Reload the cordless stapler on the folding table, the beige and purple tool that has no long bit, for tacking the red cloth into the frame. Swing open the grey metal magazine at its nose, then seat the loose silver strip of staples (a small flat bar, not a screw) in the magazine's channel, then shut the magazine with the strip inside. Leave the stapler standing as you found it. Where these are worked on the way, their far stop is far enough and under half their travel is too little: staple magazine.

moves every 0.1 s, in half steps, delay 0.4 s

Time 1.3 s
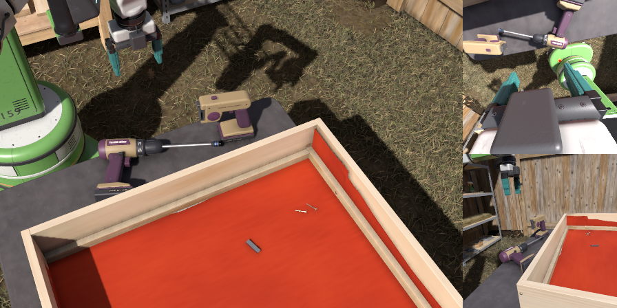C553 R445712475500600500410500455094e400664543

hold
R504510501500496498500
R511524504497488496500
R518540507497476493500
R522552508493464487460
R526558507493456483460e482534514
R530560508490448482460e482534512
R531560510490444480500e480534512
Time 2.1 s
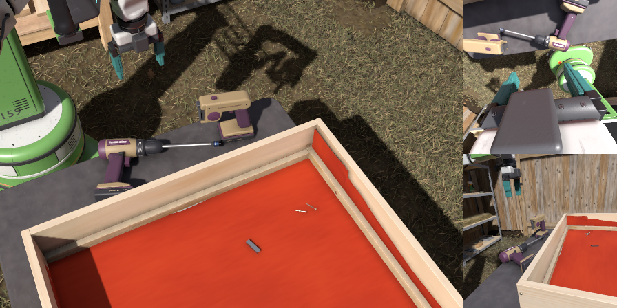C553 R448717476503600499415502447094e399667544

R531556510490444480460e485540509
R531554510490442480464e487544509
R529556511490442480500e493544505
R531556512490442480500
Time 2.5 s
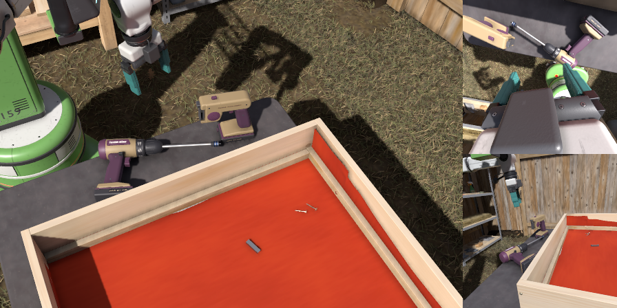C553 R453729478515599496436507423086e397673546

R533556512492444479500
R535556512492448479500
R535556513492452481500
R533552514493464487500
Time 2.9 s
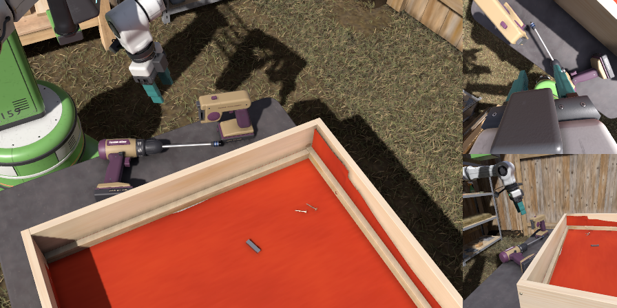C553 R461743481533595500481506402048e394685548

R531544510497476493500
R524532508499488496500e511520492
R517520505500496498500e507508495
R509510502
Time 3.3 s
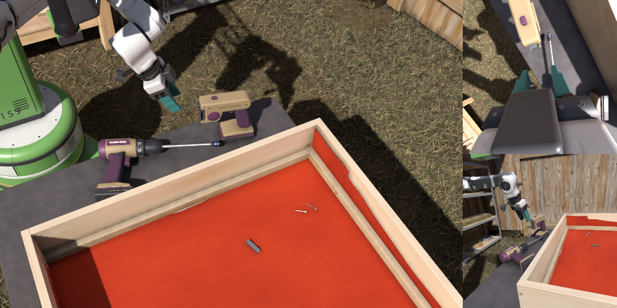C553 R467753483543590507513502401046e395694547

R504506501
hold
R502500500
hold
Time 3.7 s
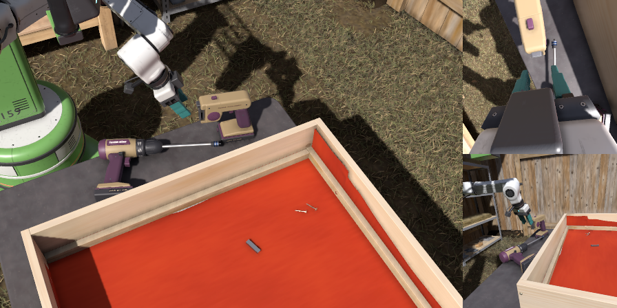C553 R472760484544589509521500402046e397700545

hold
R500500500500500500484
R506506501502500498500
R515512503501500494500
R521512504500500492500
R524510506502500489500
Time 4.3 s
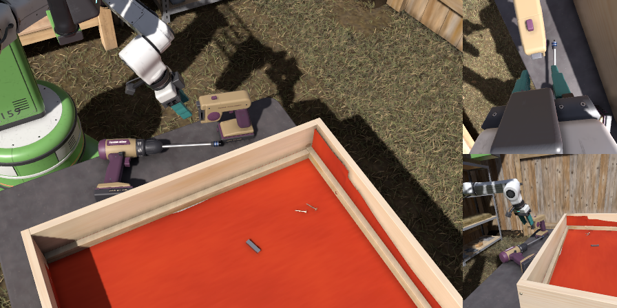C553 R472760484544589509521500402046e397701545

R523508504502500489500
R519506502502500491500
R513502502
R509500502500500498488
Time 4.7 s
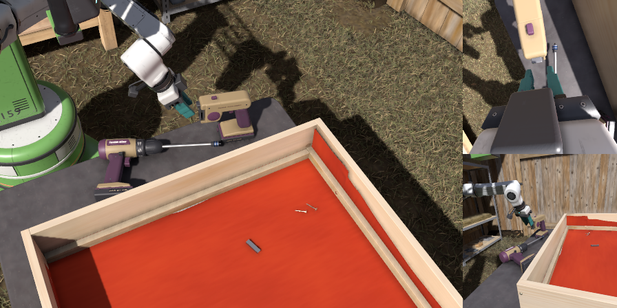C553 R476762485548587510521500402030e397703544

R507498503500500498500
R504500501
hold
hold
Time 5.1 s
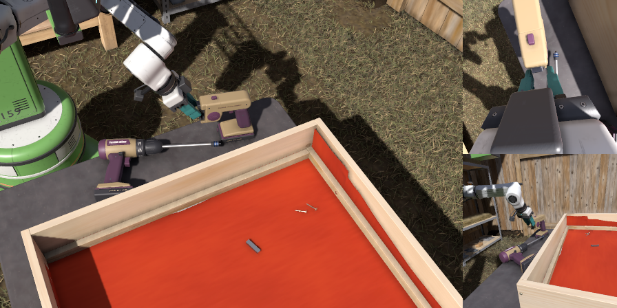C553 R479764486552584511521500402030e398704544

hold
R496500499
R491500498
R485502497
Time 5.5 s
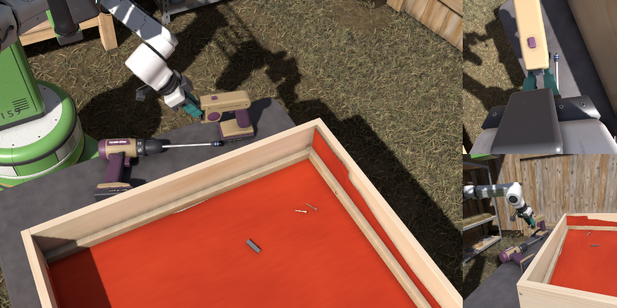C553 R480764486553584511521500402019e398705544

R481504498
R479506496e493498503
R479510496
R479512496499500504500
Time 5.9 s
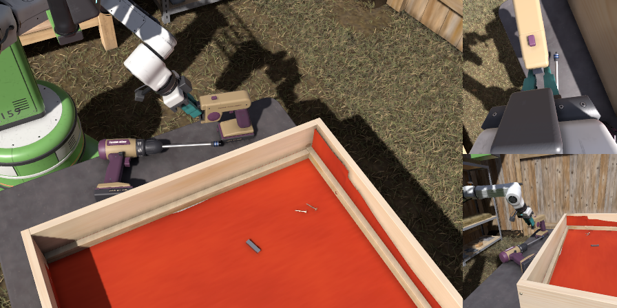C553 R479764486553584511521500402019e397705544

R479516496497500507500
R481518496498500511500
R481520496497500515500
R485522497497500515500
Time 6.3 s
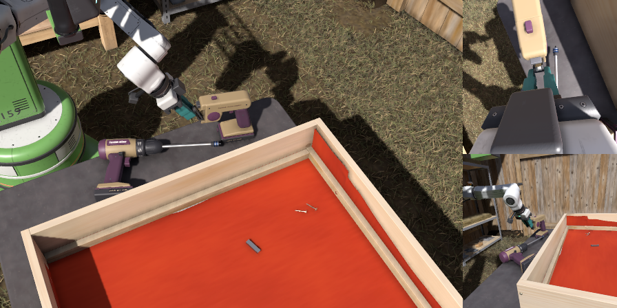C553 R475765485553584511521500402019e395705545

R487524496497500515500
R489524498497500515500
R491524498497500515500
R496520499496500511500
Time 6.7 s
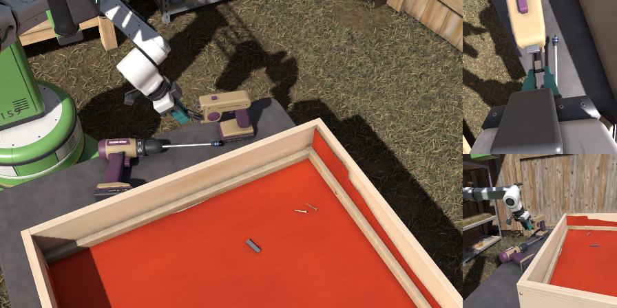C553 R471769484546588510521500402019e395706545

R498516498498500509500
R500512500
R500508500
hold
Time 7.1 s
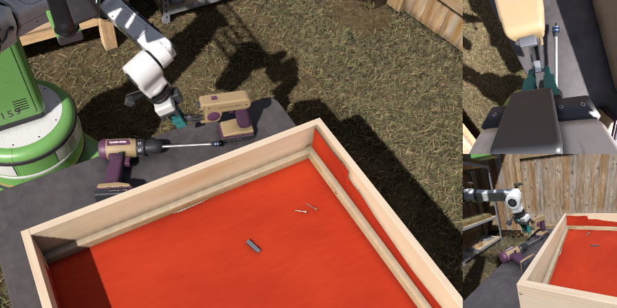C553 R469774484536593508521500402019e396708543

hold
R500500500
hold
hold
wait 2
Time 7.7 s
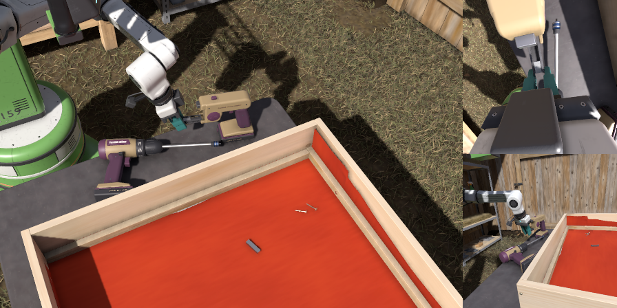C553 R469776483534594507521500402019e397709543

hold
hold
hold
R500500500500500500519
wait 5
R500496500
R502484500
R504470501
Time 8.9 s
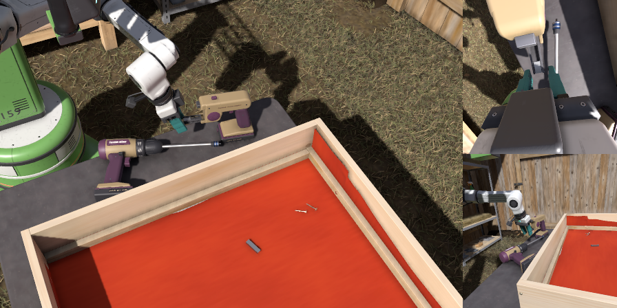C553 R469776483534594507521500402038e397709543

R511456502
R515452503
R513462504
R509476502
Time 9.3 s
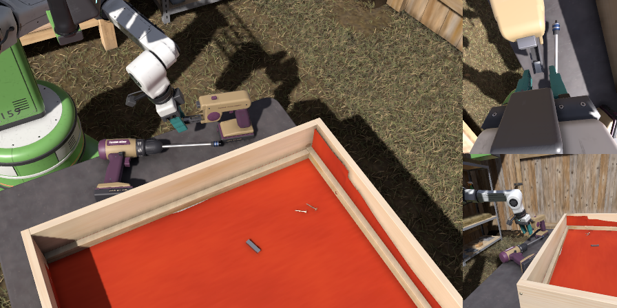C553 R469774483534594507521500402038e397708543

R506486501
hold
R502498500
hold
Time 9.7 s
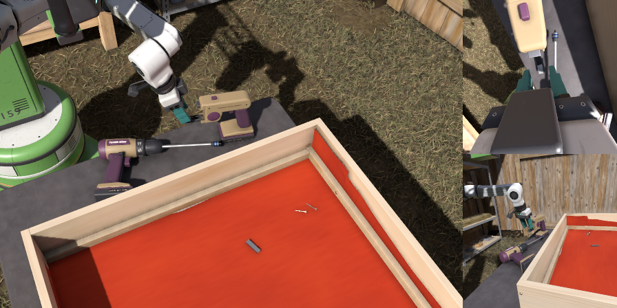C553 R472765484534594507521500402038e399703543

hold
R500496500
R495480497500502500500
R494462489500504502500e509472502
R498444470500508502500e526462495
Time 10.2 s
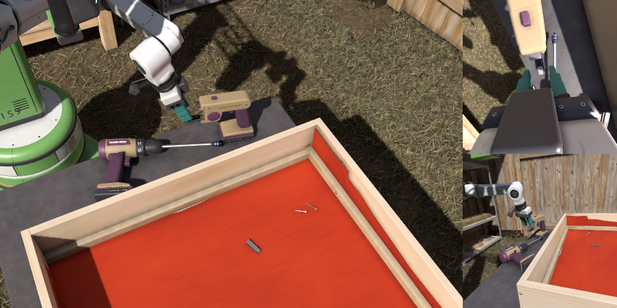C553 R472765484534594507521500402038e400703543

R508438447500512500500e544462483
R528444423500516500500
R543458406500520500500
R553474394500524500500e589488436
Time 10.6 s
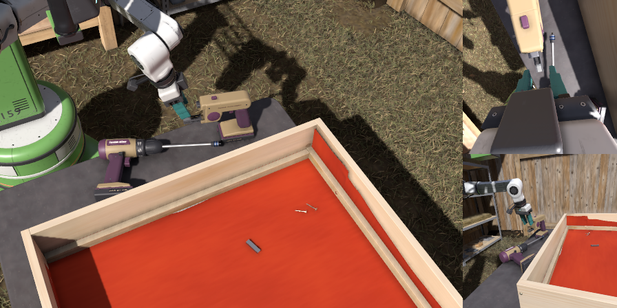C553 R472759482533594507519500402038e400700544

R557488393500526500500e586492428
R561498394500526500500e579496425
R561504394498526498500e572504419
R561510396498528498500e564508418
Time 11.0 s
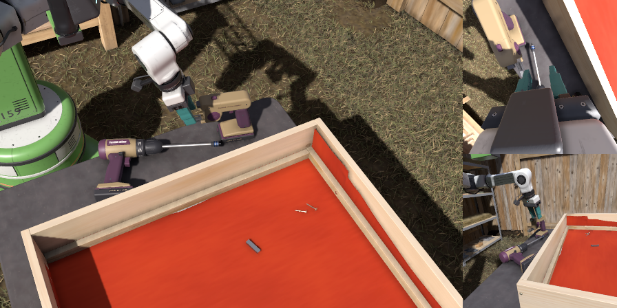C553 R478748465534594502506500400038e414694537

R561518396500528498500e558514413
R562526398500528498500e554514410
R562530398500528498500
R560536403500526498500
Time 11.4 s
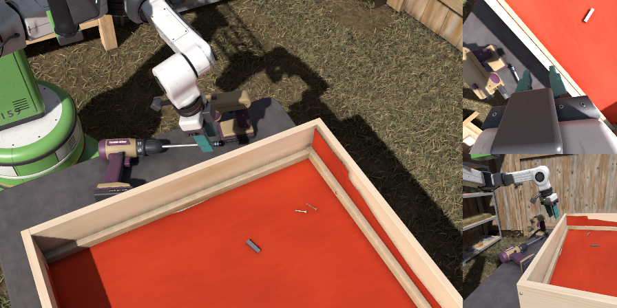C553 R491748442533594495486500401038e431693520

R559542405500524500500
R556554410498522500500e526530401
R551566417498518498500e520528402
R542574433499514496500
